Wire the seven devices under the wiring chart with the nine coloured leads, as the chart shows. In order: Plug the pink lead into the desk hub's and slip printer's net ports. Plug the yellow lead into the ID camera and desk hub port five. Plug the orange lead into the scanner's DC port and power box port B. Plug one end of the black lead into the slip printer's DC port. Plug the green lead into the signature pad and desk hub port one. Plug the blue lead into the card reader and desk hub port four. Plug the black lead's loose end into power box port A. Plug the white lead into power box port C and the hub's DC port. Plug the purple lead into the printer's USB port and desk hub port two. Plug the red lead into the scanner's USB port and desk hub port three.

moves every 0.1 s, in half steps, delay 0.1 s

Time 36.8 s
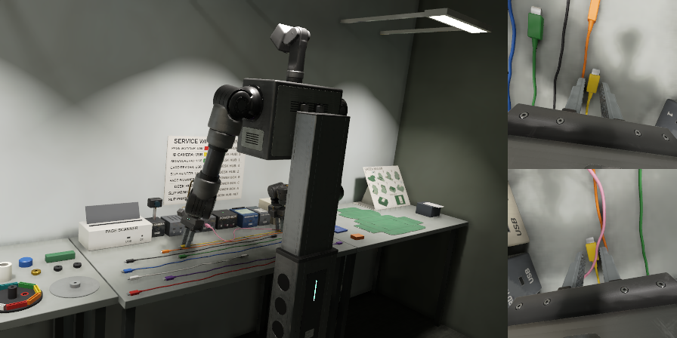C510 R551670770519597515564500423026e596603710 L443670684481597485438500579026e463603618

hold
hold
R501500498500500500474 L500500500500500500474
hold
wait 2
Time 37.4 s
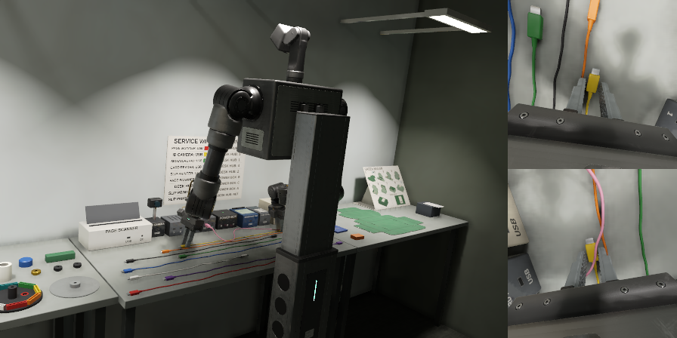C510 R551670770519597515564500423016e596603710 L443670684481597485438500579017e463603618

hold
hold
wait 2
R493480496 L502480501
R482462490499500502500 L501460506501502498500
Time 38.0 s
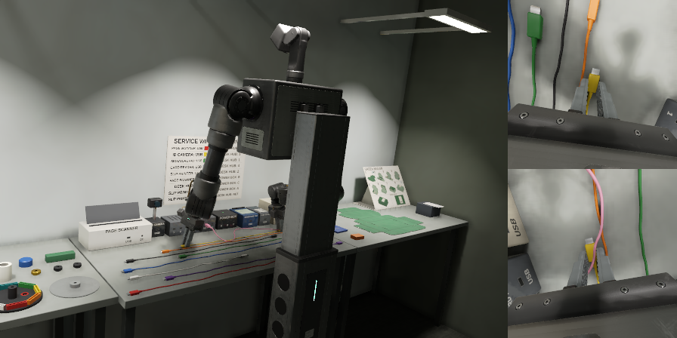C510 R551670770519597515564500423016e596603710 L443670684481597485438500579016e463603618

R464448481497490503500 L495448509503512497500
R446448471496478505500 L491450508502524494500
R436452465495468503500 L487456510502532494500
R430462463493464505500 L485466508502536494500
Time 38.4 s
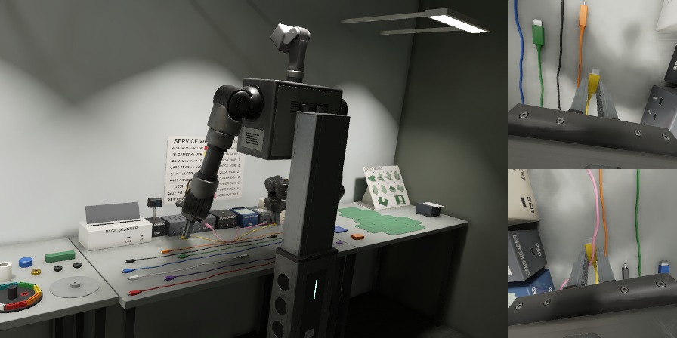C510 R543660765515598516571500430016e597603713 L442660686482598489447500585016e460603616

R427472463493462505500 L482476509502538494500
R427478463495462503500 L482480509502540494500
R428480461495460503500 L481482510501540496500
R428482464495460503500 L482486509501538496500
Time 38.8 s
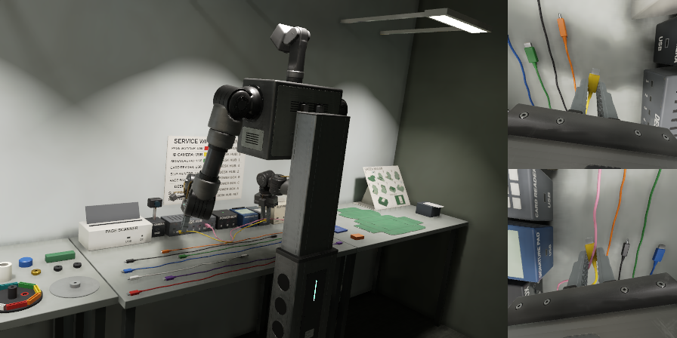C510 R529654758509598515587500451016e593603713 L438655688484599495472501596016e462603615

R428486464495460503500 L480490509503538497500
R428490464496462502500 L480492509501538498500
R428492464497462500500 L480492509500538500500
R427492463499460502500 L480492509498538499500
